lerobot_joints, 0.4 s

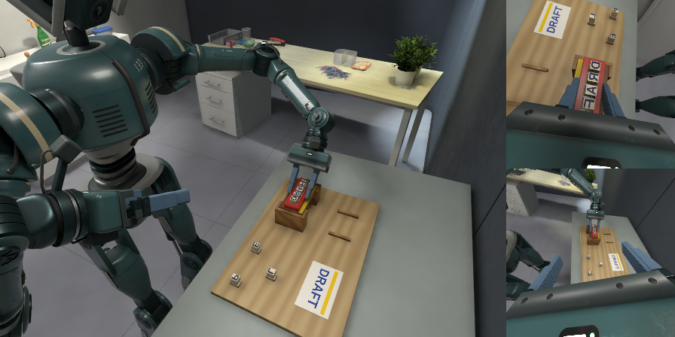R joints 29 38 13 120 -73 98 -51, 379 -206 344, 18 88 -44, 93 -1 37, 110. L joints 77 51 -97 84 -52 55 -76, 493 167 90, -2 -68 -73, -100 1 1, 40. Torso joints 488. Base. Camera 691 -448 675, -38 69 -61, 89 46 -4
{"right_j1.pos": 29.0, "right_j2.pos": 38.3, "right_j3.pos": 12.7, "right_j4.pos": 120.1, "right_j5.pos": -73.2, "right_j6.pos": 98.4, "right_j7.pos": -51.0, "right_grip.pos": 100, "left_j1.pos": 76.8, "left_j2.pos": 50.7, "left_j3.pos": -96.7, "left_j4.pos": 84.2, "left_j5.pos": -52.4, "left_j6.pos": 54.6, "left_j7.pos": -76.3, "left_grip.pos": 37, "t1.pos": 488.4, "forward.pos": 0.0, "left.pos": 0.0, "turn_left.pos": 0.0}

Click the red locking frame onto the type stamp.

{"right_j1.pos": 29.6, "right_j2.pos": 38.3, "right_j3.pos": 12.2, "right_j4.pos": 119.6, "right_j5.pos": -73.3, "right_j6.pos": 98.4, "right_j7.pos": -50.9, "right_grip.pos": 100, "left_j1.pos": 77.4, "left_j2.pos": 50.2, "left_j3.pos": -98.7, "left_j4.pos": 84.2, "left_j5.pos": -52.6, "left_j6.pos": 53.6, "left_j7.pos": -76.1, "left_grip.pos": 28, "t1.pos": 487.2, "forward.pos": 0.1, "left.pos": -0.2, "turn_left.pos": 0.0}
